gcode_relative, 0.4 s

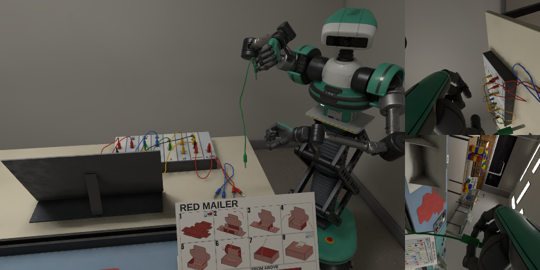R 607 -67 523, 79 -43 -44, 48 87 1, 2, tips 18 34 106, 19 57 107, 7 45 63, -10 44 56, -22 42 50. L 570 -12 210, 68 -59 -44, 65 76 0, 18, tips 17 -24 107, 17 -70 108, 6 -43 74, -10 -40 66, -21 -39 60. Base. Camera 1587 737 924, -59 -65 -48, -74 67 0

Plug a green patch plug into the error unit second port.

T1 G91 G1 X0.0 Y0.0 Z0.0 A0.0 B0.0 C0.0 S0.0
T2 G91 G1 X0.0 Y0.0 Z0.0 A0.0 B0.0 C0.0 S18.1
